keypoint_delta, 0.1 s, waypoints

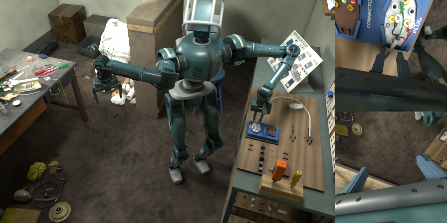R -301 907 1049, 0 100 0, 94 0 35, 110. L 541 1188 1176, 0 100 -1, -95 1 33, 26. Base. Camera 1253, 0 69 72, 100 0 0

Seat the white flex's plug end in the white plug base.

L500500500500499500500499500 B500500500
